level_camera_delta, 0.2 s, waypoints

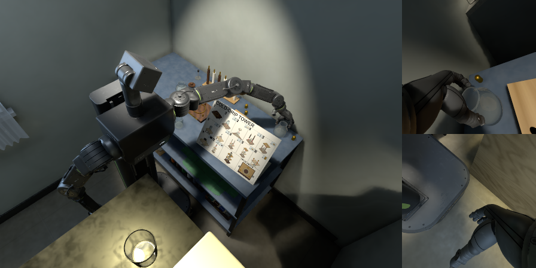R -513 1512 528, -38 78 50, 55 62 -56, 81, tips 13 -10 103, 18 89 104, 3 90 105, -11 90 102, -24 88 86. L 555 1088 966, 0 100 0, -96 0 27, 64, tips 13 -1 105, 20 -78 105, 5 -78 105, -9 -34 55, -18 -33 50. Base. Camera 1952, 3 78 63, 100 -4 0

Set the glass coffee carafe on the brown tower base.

R500500500t500500500r500500500 L500500500500500500491t500496500i500505500m500505500r501500501l501500500 B500500500
